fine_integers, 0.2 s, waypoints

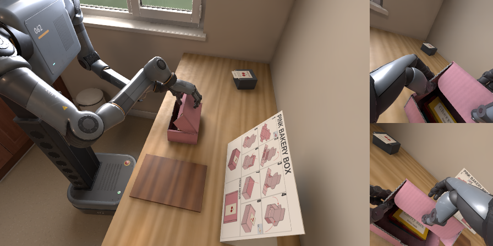R 596 19 1013, 16 -1 -99, 99 -2 16, 54, tips 16 10 123, 26 79 125, 6 81 124, -15 77 121. L 577 119 963, 78 -46 -43, -51 -86 -1, 0, tips 15 -37 123, 24 -53 126, 6 -52 124, -13 -48 120. Base. Camera 587 -649 1605, 0 67 -74, 100 4 3
59554,1943,101319,21584,21106,1642,5367,1624,965,12316,2643,7856,12460,560,8108,12448,-1530,7733,12128,57719,11878,96270,23554,-6559,14906,0,1483,-3660,12286,2402,-5347,12580,560,-5180,12418,-1266,-4777,11961,0,0,0

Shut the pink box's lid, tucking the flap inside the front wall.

60030,1842,100876,21372,20896,1973,5076,1686,1284,12335,2623,7838,12457,560,8151,12442,-1566,7737,12126,57770,11783,95047,23624,-6616,14566,23,2005,-6467,11090,2213,-3264,11699,560,-4498,12054,-1266,-4669,11945,8,-2,1
